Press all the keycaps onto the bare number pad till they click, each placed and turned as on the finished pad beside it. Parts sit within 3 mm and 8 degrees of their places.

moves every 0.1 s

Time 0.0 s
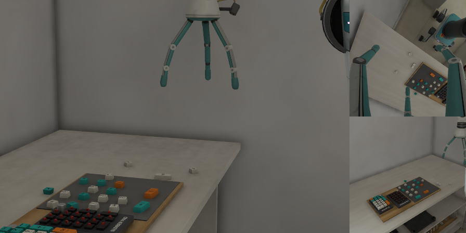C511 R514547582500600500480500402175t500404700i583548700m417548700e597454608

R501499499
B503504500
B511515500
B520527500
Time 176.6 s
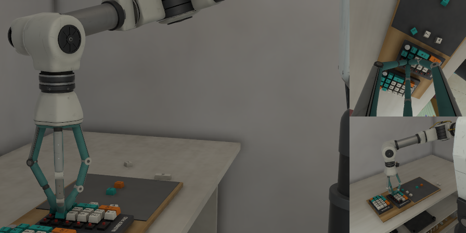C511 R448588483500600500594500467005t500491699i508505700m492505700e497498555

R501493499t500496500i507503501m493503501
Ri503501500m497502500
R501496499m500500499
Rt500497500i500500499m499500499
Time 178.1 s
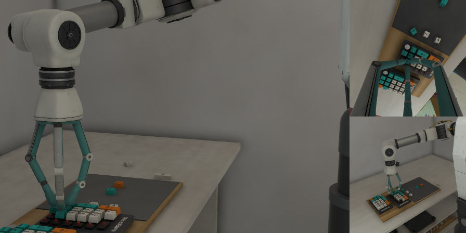C511 R448587483500600500594500467014t500487699i512506700m488507699e497497555

R501502499t500505500i495498500m504497500
R500503499t500505500i495498500m504498500
R500505499t500505500i496497500m504498500
R501508499t500505500i496497500m504498500
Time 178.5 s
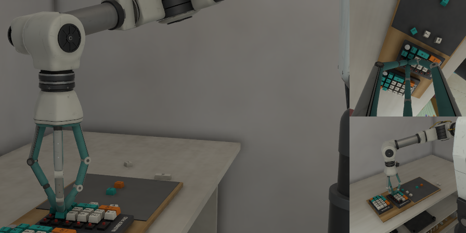C511 R448588483500600500594500467002t500493700i506504700m493504699e497498555

R501512499t500505500i496497500m504498500
R501516499t500501500i496498500m504498500
R501517499t500504498i497499499m503498499
Rt500509496i491496496m509495496
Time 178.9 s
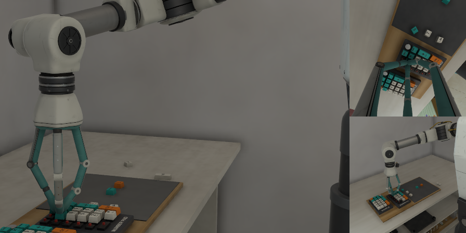C511 R448589482499600499594500467000t500494700i505502698m495503698e497498554

Rt500515495i485492494m515492494
Rt500516494i483491493m517490493
Ri483491494
hold
R503507501m516490494
R503495501
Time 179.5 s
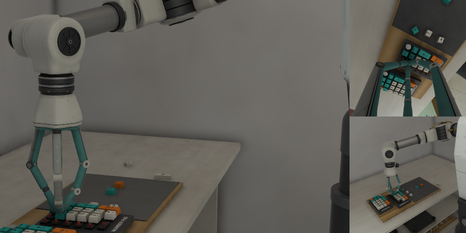C511 R448589482499600499594501467000t500495699i504502697m496503698e497499554

R503489506501493499500t500512496i486492495m513492495
R503490516501480499500t500502498i496498498m504498498
R503491526500465500500t500491500i507504500m493504500
R503496535500453500500t500487501i511507501m489506501
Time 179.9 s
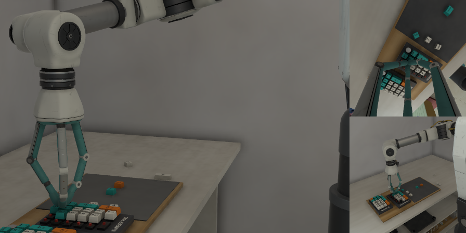C511 R448587486500600500599500483000t500493698i505503698m494503698e498496558

R502498540500446500500t500489501
R502499542500442500500
R501504540500445500500
R501514534500453500500i501500500
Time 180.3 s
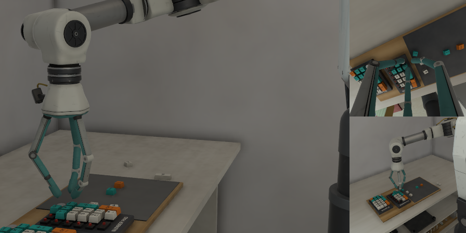C511 R449587499500600500591500542022t500482700i515509699m485509699e503494567

R501518524501466500500
R501514514501480500500
hold
hold
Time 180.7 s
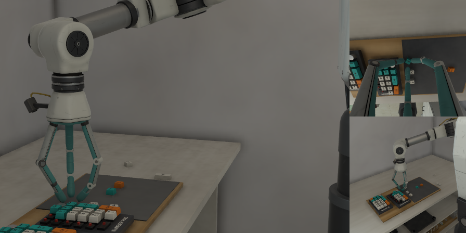C511 R448592506500600500574500567023t500482699i516509699m485509699e505495570

hold
hold
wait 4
R501504498
R501509498
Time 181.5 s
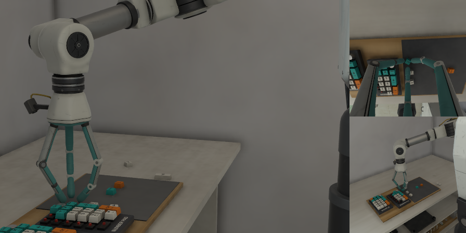C511 R449593506500600500574500567023t500482699i516509699m485509699e505495570

R501510498
R501508498
hold
hold
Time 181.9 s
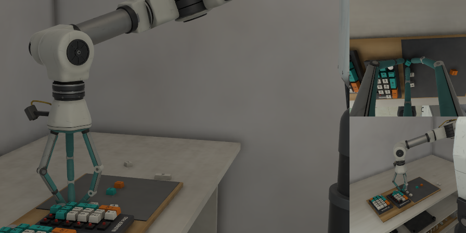C511 R449596506500600500574500567023t500482699i516509699m485509699e505497569

hold
Rt500503500i498499500m502499500
Rt500505500i496498500m504497500
Rt500505500
Rt500503499i496498499m503498499
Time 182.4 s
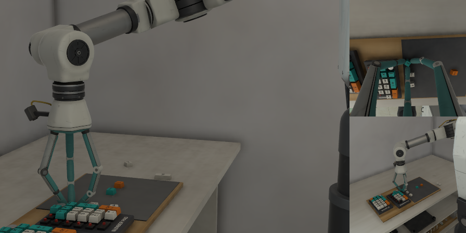C511 R449596506500600500574500567016t500486700i513508700m487507700e505497569

Rt500504498i493496497m507497497
hold
Rt500505499i492496498m508496498
hold
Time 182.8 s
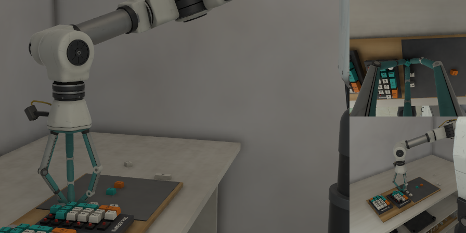C511 R449596506500600500574500567014t500487699i513507699m488506699e505497569

hold
hold
hold
R500484499
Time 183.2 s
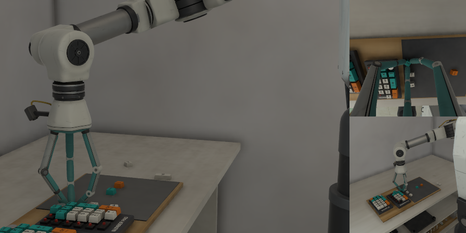C511 R449596506500600500574500567014t500488699i512507700m488506700e505497569

R500471499
R499467494
R498476488499498499500
R493486478499488494500
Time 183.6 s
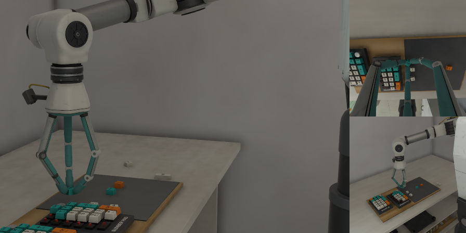C511 R448587504500600500573500568014t500488699i512507700m488506700e505493570

R488493469498476489500
R484497459495464483500
R483500454493458480500
R485502456491460481500
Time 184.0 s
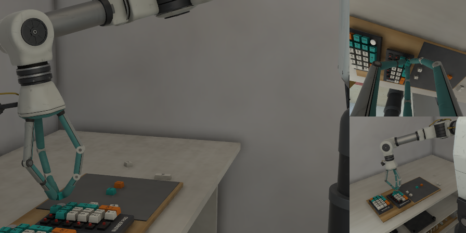C511 R444586492519598498542493590014t500488699i512507700m488506700e496495554

R488504463491466485500
R493503476493478491500
R497502488i492497497
hold
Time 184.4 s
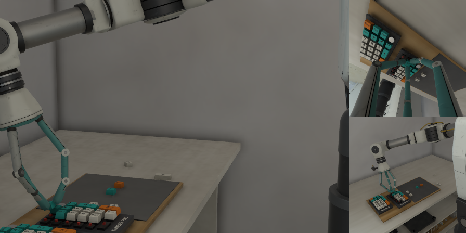C511 R442587484530595497519497598013t500488699i512507700m488506700e490497538

hold
hold
hold
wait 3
R500503500499502497500
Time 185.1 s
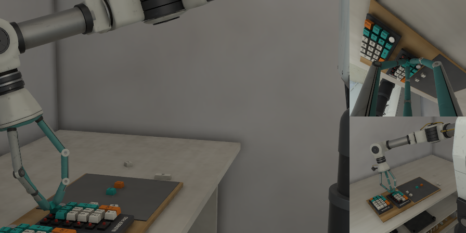C511 R442587484530595497518497598013t500488699i512507699m488506700e490497538

R500507500498503496500
R500509500499503496500
R500508500499502497500
R501505499499501495500
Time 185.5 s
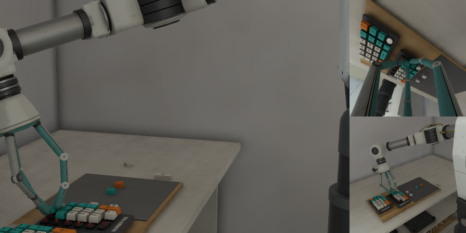C511 R442590484534594495521498598013t500488699i512507699m488506700e490499535

R501503499498501493500t500502499i494498498m506498498
R501501499498500493500t500501499i498499499m502499499
Rt500499500i501500500m499500500
Rt500499500i501501500m498501500
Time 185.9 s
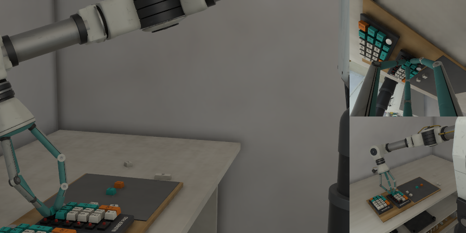C511 R442591484541591493521498598015t500487699i513507699m488506699e490501530

Rt500498500i501501500m497501500
Rt500497500i501501500m496502500
Rt500496500i502502500m495503501
Ri502502500m494503501
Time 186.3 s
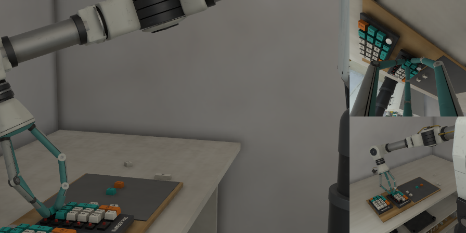C511 R443591484541591493521498598019t500484699i515508699m487507698e490501529

Rt500499500m494503502
Rt500499500m497501501
Rm500501500
Ri499500500m501500500
Rt500499501
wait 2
R501492499
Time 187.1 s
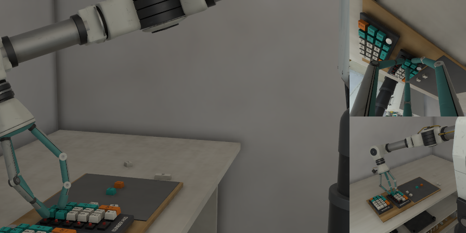C511 R443591484541591493521498598024t500482699i516510699m483509700e490501530

R501486499501500502500t500502500i498498500m504499500
R503485498502499509500t500505500i496497500m505498500
R506489498503497518500t500505500i496497500m505498500
R510494498504495526500t500505500i496498500m505497500
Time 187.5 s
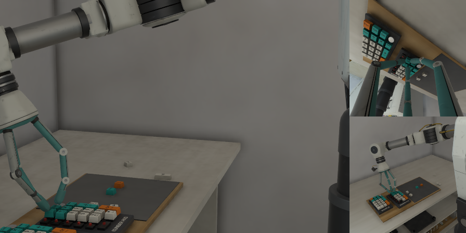C511 R442588484534594495520498598016t500486700i513507699m487507700e490498537

R512496497504494532500t500505500i496498500m505497500
R512498496503494530500t500501499i498499499m502499499
R509499496502496520500t500506498i493496497m508496497
R505500497t500501500i500499500m501500500
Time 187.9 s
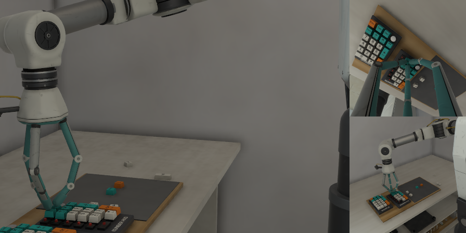C511 R443587484502600500514500599006t500490699i508505698m492504699e495493552

R502503498t500505499i495497499m506496498
R501503498t500508498i490494497m510494496
Rt500499501i500501501m498501501
R501501498500502500500t500497501
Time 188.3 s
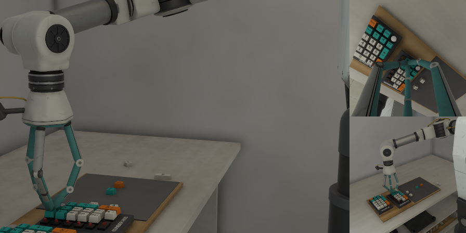C511 R444588484500600500514500599000t500494699i506503698m495503698e495494553

R501500499500506500500
R501499499500510500500
R501499499500513500500
R501499499500512500500
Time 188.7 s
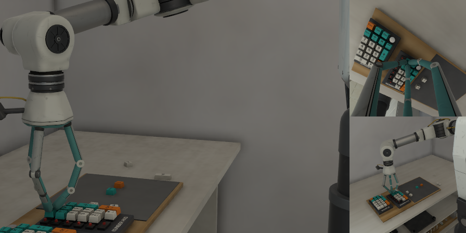C511 R444589484500600500523500597004t500491699i507505699m493504699e495494553

Ri501500500
R501498499500504500500
R501494499
R501492499t500496500i504502500m496502500
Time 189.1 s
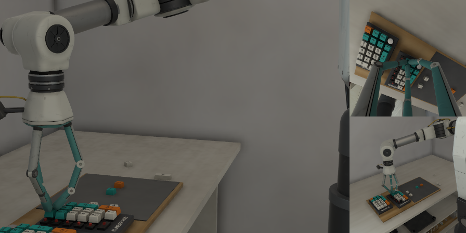C511 R444588484500600500529500596005t500491699i508505699m493504700e495494553

hold
R501495499
hold
Rt500495500i504502500m495503500
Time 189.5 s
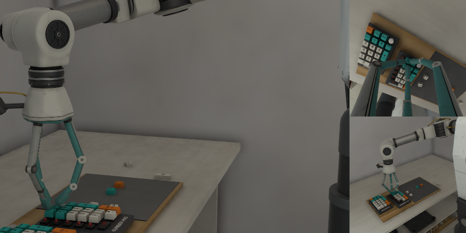C511 R444587484500600500530500596013t500487699i511507699m489506699e495493553

Rt500494500i505503500m495503500
hold
Rm498501500
hold
hold
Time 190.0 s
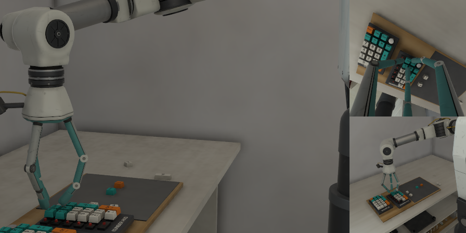C511 R444587484500600500530500596025t500481699i516509699m484509700e495493553

Rt500505500i496498500m504498500
R500499499
R500500499i496498500m504498500
R500502499500500501500t500505500i496498500m504497500
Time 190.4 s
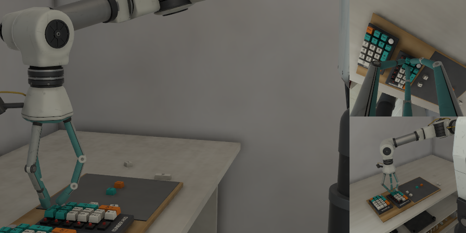C511 R444587484500600500530500596015t500486699i512507699m488507699e495493553

R500503499i496498500m504497500
R501504499t500505500i496498500m504497500
R501506499t500505500i496497500m505498500
R501509499t500505500i496497500m505498500
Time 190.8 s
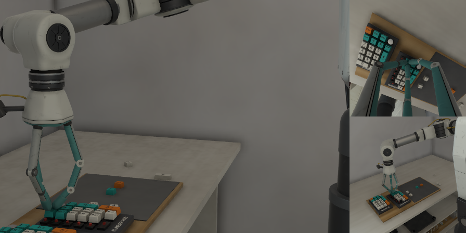C511 R443588484499600500530500596003t500493699i507504699m493504700e495494553

R501513499t500505500i496497500m505498500
R501516499t500504500i496498500m504498500
R501516499
R501516500t500504498i497498499m503498499
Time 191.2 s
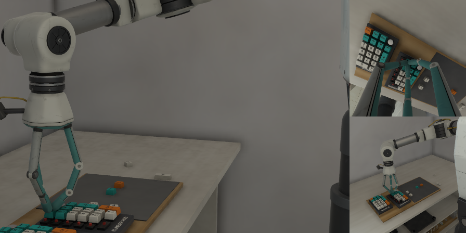C511 R443589483499600500530501595000t500494700i506503699m495503699e495495553

Rt500509496i490494496m510494496
Rt500514494i484491493m516490493
Rt500515494i483490493m517490493
hold
R502507501
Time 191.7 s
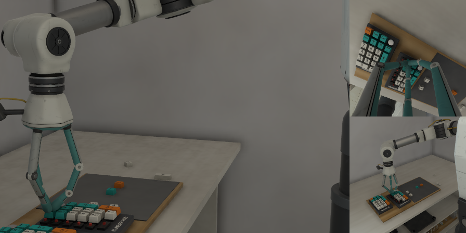C511 R443589483499600500530501596000t500496698i505503697m496503697e495495552

R502495501
R504489511t500511496i487492495m513491495
R509489528501498499500t500501499i497498499m503497499
R514491549500496500500t500490500i508505501m491505501e520487542
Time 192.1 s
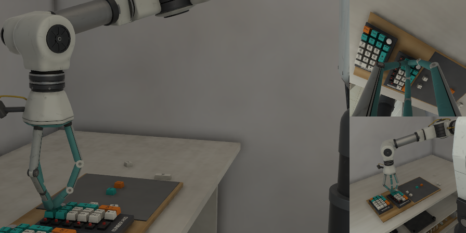C511 R444588486499600500529500596000t500495699i505503698m496503698e496494555

R518496565500494500500t500486501i512507502m488507502e529489552
R519498574500494500500t500488501
R520498577500493500500m494504501
R521502578500493500500i502501500
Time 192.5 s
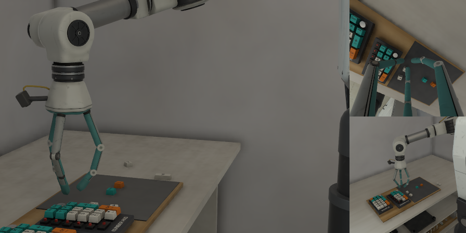C511 R449587508499600500523500597024t500481700i516509700m484509700e506490573

R521509578500493500500
R521513578501493499500
R520510578501493499500
R520505578501493500500
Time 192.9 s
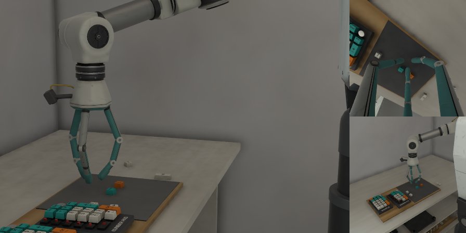C511 R455590534500600500515500599025t500481700i517510700m484510700e521489587

R520501578500493500500
R521499578500493500500
R521499578500493500500e545491526
R520499578501493500500e542490522
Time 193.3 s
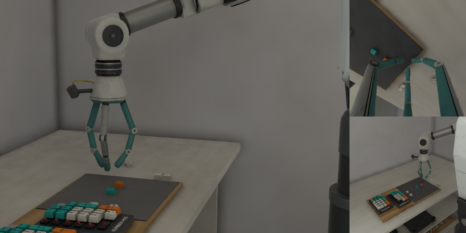C511 R461591559499600499507501600025t500481700i517510700m484510700e536487598

R520499578501493500500
R519500572501494500500
R517503562501495500500
R512507545500496500500
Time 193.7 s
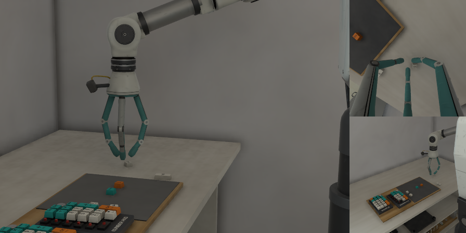C511 R467591583499600500500500600025t500481700i517510700m484510700e548485603

R507511526
R504512510
R502508502
R501503499501500500500
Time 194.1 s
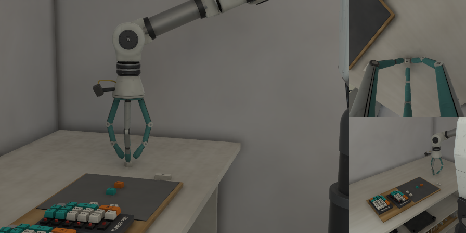C511 R469595590500600499498501600025t500481700i517510700m484510700e550486604

hold
hold
hold
hold
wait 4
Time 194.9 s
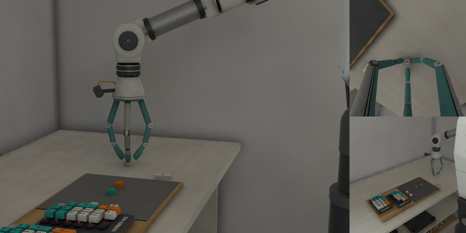C511 R469596590500600500498500600025t500481700i517510700m484510700e550486604

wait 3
R501502498500499500500
R501506498500498500500
R501508498
R501507499
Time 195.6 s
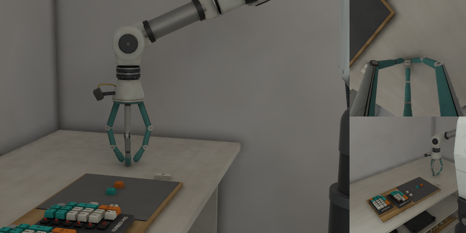C511 R469598590500600500496500600025t500481700i517510700m484510700e549487603

hold
hold
hold
Rt500503500i497499500m503498500
Rt500505500i495497500m505497500
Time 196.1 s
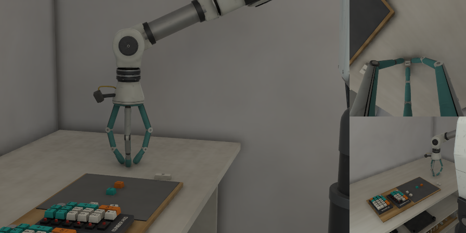C511 R469598590500600500496500600022t500482700i515509700m485509700e549487603

Rt500505500
Rt500502499i498498499m503498499
Rt500506498i493496497m507496497
hold
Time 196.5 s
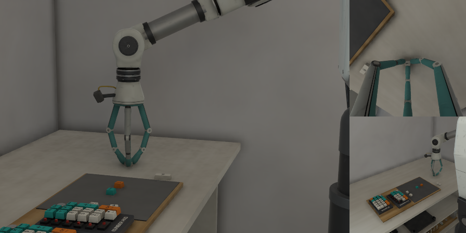C511 R469598590500600500496500600014t500486699i512508699m490506698e549487603

hold
Rt500503499i495496498m503498499
Ri496496498m502498499
hold
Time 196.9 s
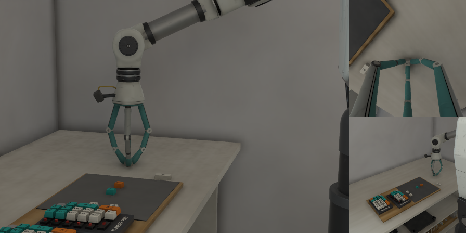C511 R469598590500600500496500600013t500486699i512508699m490506698e549487603

Ri496496499
Ri497496499m503499499
hold
R500490499
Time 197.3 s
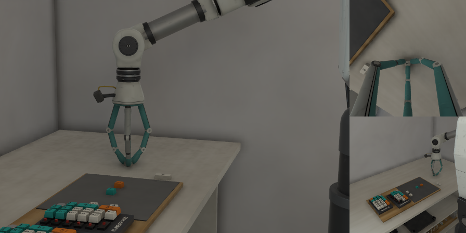C511 R469598590500600500496500600013t500486699i512507699m490506698e549487603

R500474499
R500467489500506500500
R499473471501516499500
R498485451502527499500
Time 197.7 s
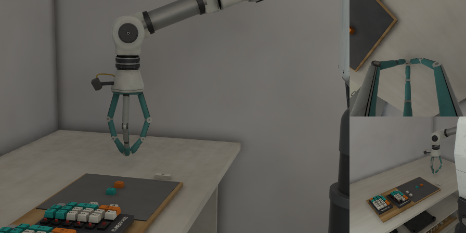C511 R469590585500600500505500600013t500486699i512507699m490506698e550485604

R496493435503537498500e472499490
R495496425504542499500
R495496421504545499500
R496497419504546500500t500504499i495496498m503498499
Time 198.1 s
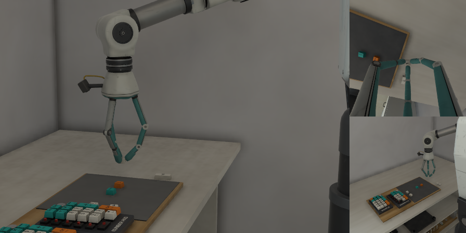C511 R467589562502600504548495587013t500486699i512507699m490506698e540485600

R496497420505547500500t500505499i494495498m504497499
R496497420505547501500
R496496420505547501500
R496496420505547502500
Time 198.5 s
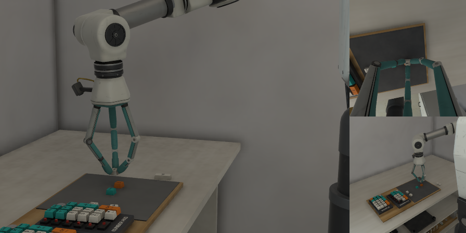C511 R466589537505600508585492552013t500486699i512507699m491506699e526488591

R496497420505546502500e453512458
R496496420506546503500
R496492420506546503500
R496491419507547504500
